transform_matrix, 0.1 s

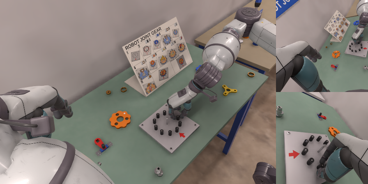R 618 65 39, 0 0 -100, 81 58 0, 5, tips 20 40 153, 24 76 155, 9 55 79. L 669 560 479, 0 0 -100, -61 79 0, 119, tips 21 14 152, 30 -130 154, 6 -130 154. Base. Camera 380 644 820, 45 -56 -70, -83 -55 -9
right matrix: -0.583 0.813 0.002 0.618 0.813 0.583 -0.005 0.065 -0.005 -0.001 -1.000 0.039; gripper: 0.005; thumb: 0.020 0.040 0.153; index: 0.024 0.076 0.155; middle: 0.009 0.055 0.079
left matrix: -0.789 -0.614 0.001 0.669 -0.614 0.789 0.005 0.560 -0.004 0.003 -1.000 0.479; gripper: 0.119; thumb: 0.021 0.014 0.152; index: 0.030 -0.130 0.154; middle: 0.006 -0.130 0.154
base: 0.000 0.000 0.000

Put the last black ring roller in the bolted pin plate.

right matrix: -0.583 0.813 0.003 0.618 0.813 0.583 -0.005 0.065 -0.006 -0.001 -1.000 0.047; gripper: 0.013; thumb: 0.021 0.035 0.153; index: 0.023 0.082 0.155; middle: 0.009 0.054 0.086
